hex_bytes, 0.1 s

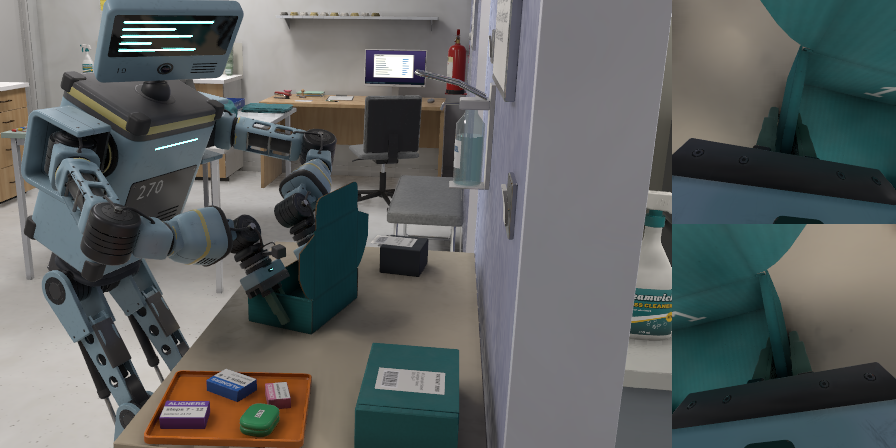R -102 642 1490, 50 83 -25, -44 0 -90, 16. L 1 644 1701, 50 84 -23, -43 1 -90, 17. Base. Camera 672, 0 28 96, 100 -1 0

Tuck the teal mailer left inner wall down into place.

80E7FD7EF7FB8087FE7E082D80C7C8800800800BDA800800800
